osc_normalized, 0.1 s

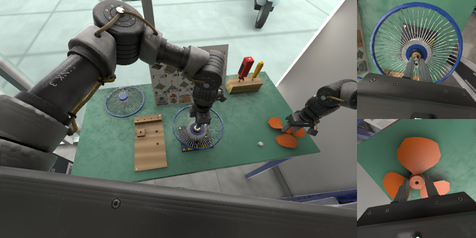R 530 -518 30, -1 0 -100, -9 100 0, 38. L 450 -43 146, 0 0 -100, -97 -25 1, 14. Camera 119 7 697, 53 6 -85, 11 -99 0

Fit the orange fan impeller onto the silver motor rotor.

[0.003, 0.001, 0.000, 0.000, 0.000, 0.000, 0.47, -0.002, -0.002, -0.041, 0.000, 0.000, 0.000, 0.93]
